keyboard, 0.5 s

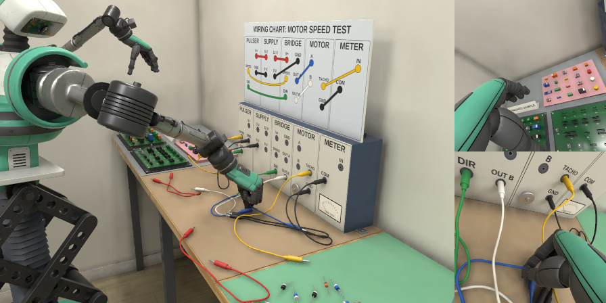R 58 491 1009, 1 99 11, 99 0 -13, 0, tips 15 42 125, 17 52 126, 7 43 70, -10 40 62, -21 40 56. L -320 157 1490, 0 100 0, -70 0 -71, 96, tips 15 12 123, 21 -106 124, 4 -106 125, -13 -107 122, -28 -104 102. Base. Camera 510, 0 31 95, 100 1 0

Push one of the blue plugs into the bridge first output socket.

R> a8 r19 s39 e1 index 1 1 1 middle 0 0 -5 ring 0 1 -3 little -1 1 -3
